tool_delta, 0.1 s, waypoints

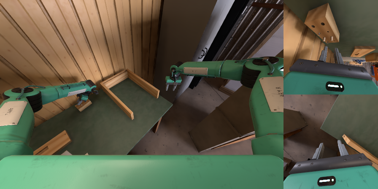R 241 592 553, 0 100 0, -100 0 1, 48. L -545 680 476, -65 70 -28, 39 -1 -92, 24. Base. Head 0 50. Camera 1573, 0 77 64, 100 0 0

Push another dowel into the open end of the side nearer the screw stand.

R500500500500500501500 L507499504500501499494 B500500500
